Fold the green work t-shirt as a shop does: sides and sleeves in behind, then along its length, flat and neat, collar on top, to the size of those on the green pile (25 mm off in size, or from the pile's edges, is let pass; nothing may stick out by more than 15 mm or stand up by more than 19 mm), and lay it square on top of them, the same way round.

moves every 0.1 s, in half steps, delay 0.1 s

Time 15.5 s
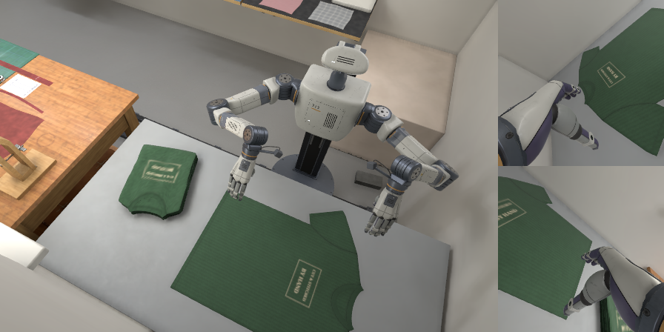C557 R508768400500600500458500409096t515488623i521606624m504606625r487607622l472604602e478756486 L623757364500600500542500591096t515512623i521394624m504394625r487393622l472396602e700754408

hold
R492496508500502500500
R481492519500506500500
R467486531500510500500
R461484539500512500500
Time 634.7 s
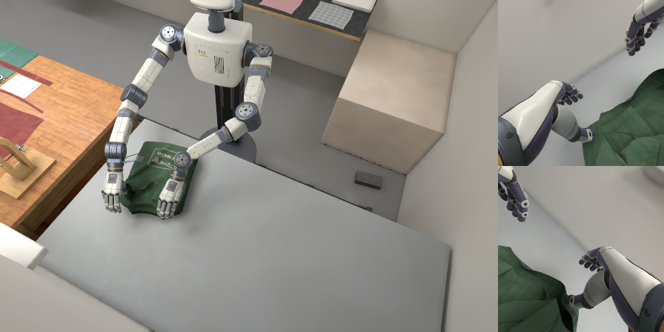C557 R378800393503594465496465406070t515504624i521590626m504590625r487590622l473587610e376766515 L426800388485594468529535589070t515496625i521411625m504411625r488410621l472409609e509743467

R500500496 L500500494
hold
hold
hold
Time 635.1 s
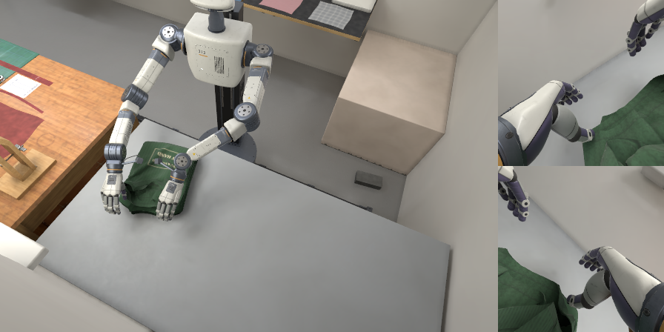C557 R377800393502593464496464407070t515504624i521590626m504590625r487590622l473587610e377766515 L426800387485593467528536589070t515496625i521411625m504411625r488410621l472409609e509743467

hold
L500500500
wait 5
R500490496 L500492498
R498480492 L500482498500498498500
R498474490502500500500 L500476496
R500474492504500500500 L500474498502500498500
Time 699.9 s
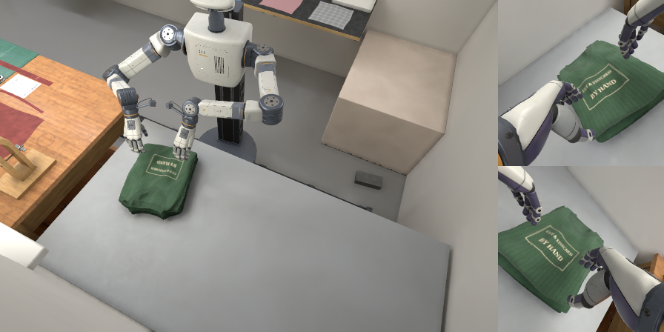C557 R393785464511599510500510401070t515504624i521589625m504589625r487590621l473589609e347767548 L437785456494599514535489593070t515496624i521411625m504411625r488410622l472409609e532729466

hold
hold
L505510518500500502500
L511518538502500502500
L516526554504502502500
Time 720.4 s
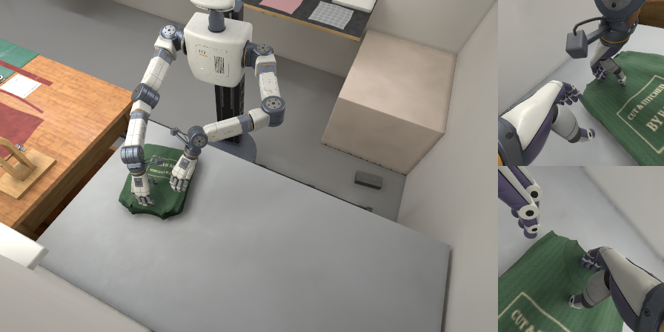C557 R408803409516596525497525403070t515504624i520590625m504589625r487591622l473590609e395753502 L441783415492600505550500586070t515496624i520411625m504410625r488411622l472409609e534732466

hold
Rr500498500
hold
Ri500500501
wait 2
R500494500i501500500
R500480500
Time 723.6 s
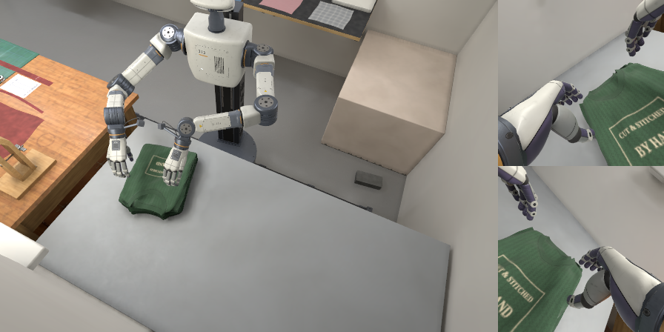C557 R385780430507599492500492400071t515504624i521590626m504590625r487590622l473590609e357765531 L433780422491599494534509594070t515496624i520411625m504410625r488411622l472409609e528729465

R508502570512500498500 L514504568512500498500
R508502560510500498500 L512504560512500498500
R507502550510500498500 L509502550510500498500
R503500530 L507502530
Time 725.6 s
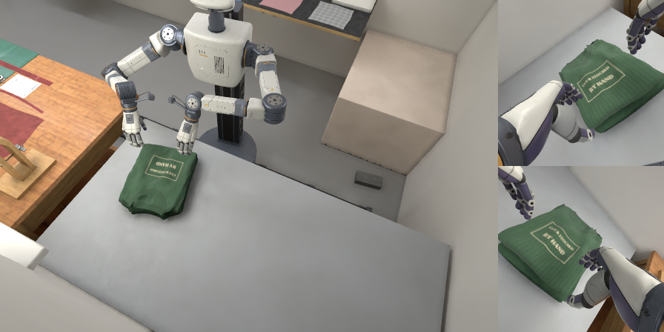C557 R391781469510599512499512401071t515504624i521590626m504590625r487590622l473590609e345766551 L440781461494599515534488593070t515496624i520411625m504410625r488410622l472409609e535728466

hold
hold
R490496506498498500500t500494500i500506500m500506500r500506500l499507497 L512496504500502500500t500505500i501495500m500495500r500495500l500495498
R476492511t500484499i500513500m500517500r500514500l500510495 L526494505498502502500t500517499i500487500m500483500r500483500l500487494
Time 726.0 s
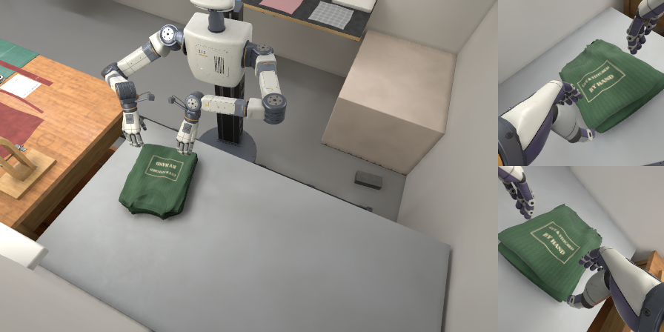C557 R390781469510599512500512401073t515503624i521591626m504591626r487591622l473591609e345766552 L441781461494599515534488593072t515496624i521410625m504410625r488410622l472408608e536728466

R466488517496498500500 L538490509496502502500i500487500
R463486519496498500500i500508499r500509499 L544490511496502500500r500489499
R459484523496498500500i500505498r500505499l499506497 L550488513496504500500i500496499
R453484523496498500500r500503500l499506497 L552488513496504500500
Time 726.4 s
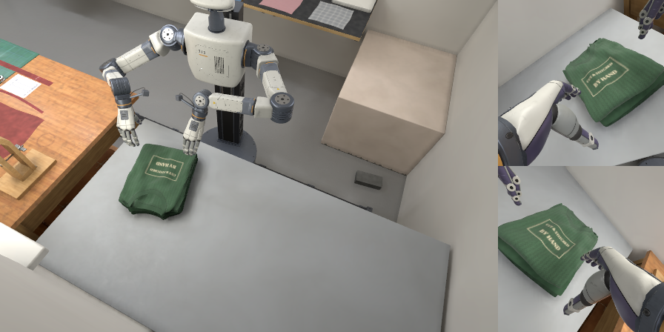C557 R383779473510599509502509400096t515488623i522604625m504607626r487605621l473597606e341763559 L450779462494599513536491593096t515512623i521396625m504394625r488393622l472396603e545727468

R451482523494498500500l499506497 L556486512496502502500i500498499
R449480523494496500500i500503499l499506497 L558484512496502500500e561490520
R449480525494496500500 L560484514494504500500e563486526
R449482525496496502500e483474548 L558486514494504500500
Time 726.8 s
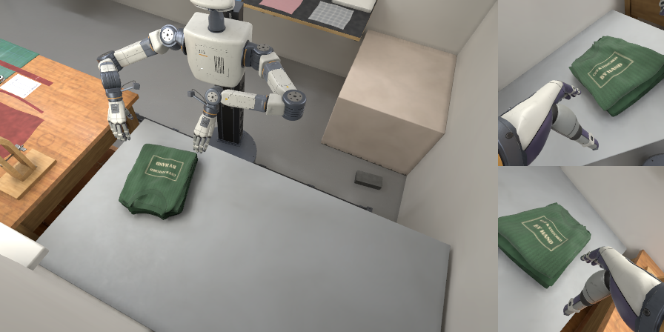C557 R373775478510599505504505400096t515488623i521604625m504607626r487607622l472604603e337759569 L461776465493599509538495592096t515513623i521398625m504394625r487393622l472396602e558725472

R451484525496498502500 L556488514496504500500
R451480521494498500500 L554484510496502502500
R455486523496498500500 L552490511496502500500
R459486521496498500500 L548488511496502500500
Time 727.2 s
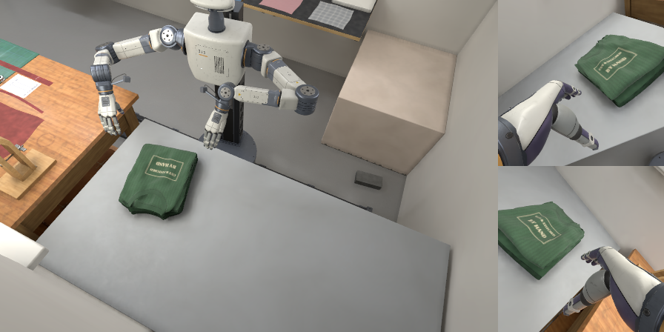C557 R363771483509600502506502400096t515488623i521605624m504607626r487607622l472604602e335753579 L473773467492600506540498592096t515513623i521398626m504394625r487393622l472396602e570725478

R464488517496498500500 L540490509498502500500
R470490513 L532492507498502500500
R482494509500498500500 L518496503498502500500
hold
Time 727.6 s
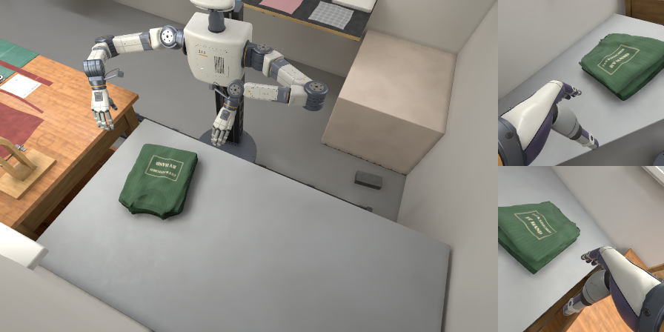C557 R357769486509600500507500400096t515488623i521605624m504607626r487607622l472604602e334749585 L479772469492600504541500591096t515513623i521398626m504394625r487393622l472396602e578725484

L500500500
hold
hold
hold
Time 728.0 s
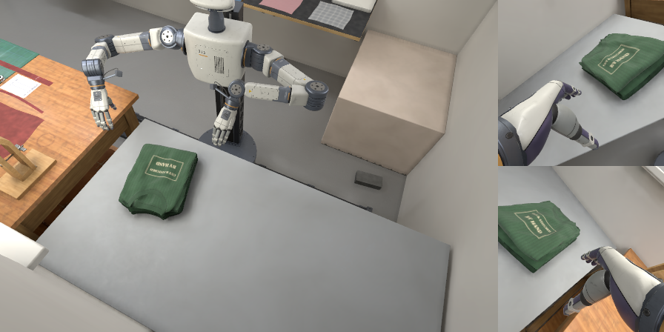C557 R357769486509600501507500400096t515488623i521605624m504607626r487607622l472604602e334749585 L479772469492600504541500591096t515513623i521398626m504394625r487393622l472396602e578725484

hold
hold
hold
hold
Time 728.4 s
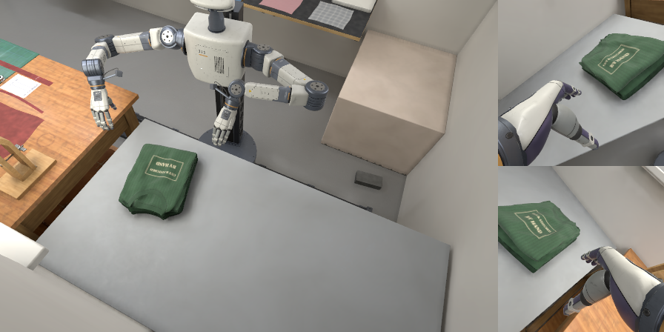C557 R357769486509600501507500400096t515488623i521605624m504607626r487607622l472604602e334749585 L479772469492600504541500591096t515513623i521398626m504394625r487393622l472396602e578725484

hold
hold
hold
hold
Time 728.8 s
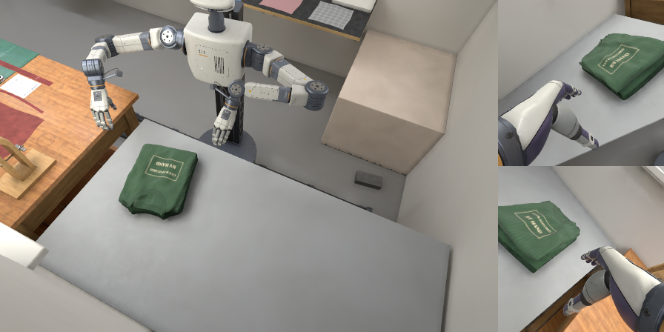C557 R357769486509600501507500400096t515488623i521605624m504607626r487607622l472604602e334749585 L480772469492600504541500591096t515513623i521398626m504394625r487393622l472396602e578725484

done
